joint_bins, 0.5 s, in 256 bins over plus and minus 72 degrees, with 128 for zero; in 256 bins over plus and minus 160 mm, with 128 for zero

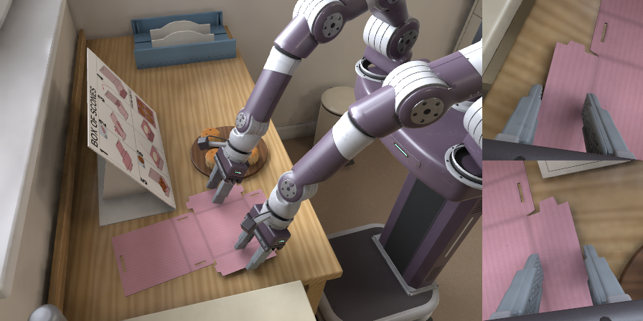R joints -13 32 61 59 95 -2 97, 552 -81 24, 46 8 -88, 4 -100 -7, 47. L joints -12 18 87 43 126 -9 76, 528 123 24, 47 3 -88, 20 -98 7, 47. Torso joints 699. Base. Camera 683 579 803, -21 -68 -70, -96 28 1

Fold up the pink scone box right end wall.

127 126 124 133 128 127 127 126 127 126 123 135 129 127 125 125 128 128 128 128
